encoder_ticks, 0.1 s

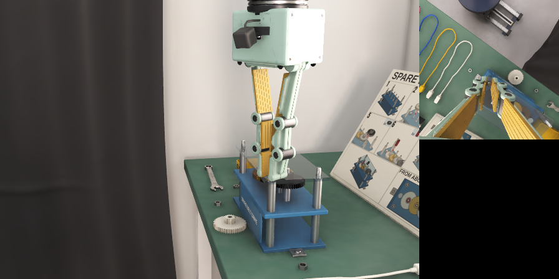R joints 50 39 107 0 34 -166, 508 -568 152, 0 0 -100, 90 44 0, 12. Torso joints 202. Base. Camera -143 -348 370, 95 -17 -25, -18 -98 0
2615,2492,3268,2046,2432,158,12,202,0,0,2048

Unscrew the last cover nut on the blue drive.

2616,2491,3270,2049,2429,124,27,202,0,0,2048
